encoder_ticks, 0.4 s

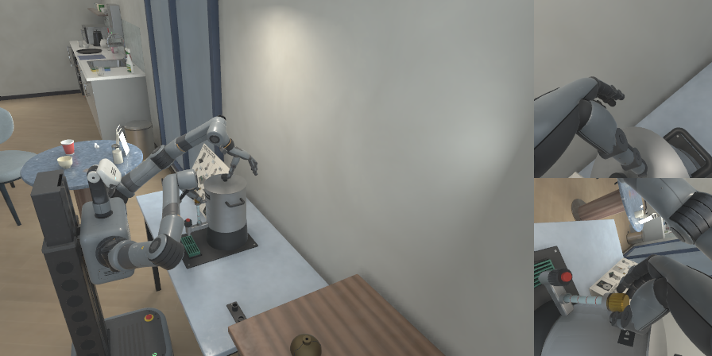R joints 108 78 -62 130 124 -50 -40, 431 19 273, 53 20 -82, -35 94 0, 32, tips 16 22 123, 26 71 125, 6 72 124, -13 40 64. L joints 121 32 -66 41 -98 93 -145, 631 -24 380, 0 0 -100, -100 0 0, 96, tips 17 13 122, 29 -106 123, 6 -107 125, -18 -107 121. Torso joints 385. Base. Camera 174 -1391 1115, 34 82 -46, 93 -38 2
3272,2941,1344,3522,3460,1478,1588,32,16,22,123,26,71,125,6,72,124,-13,40,64,3428,2413,1293,2510,928,3108,393,96,17,13,122,29,-106,123,6,-107,125,-18,-107,121,385,0,0,2048

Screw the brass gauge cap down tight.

3139,2832,1464,3325,3707,1265,1119,23,17,27,123,25,66,125,6,68,124,-13,40,67,3429,2413,1293,2509,928,3109,392,96,17,13,122,29,-106,123,6,-107,125,-18,-107,121,384,0,0,2048
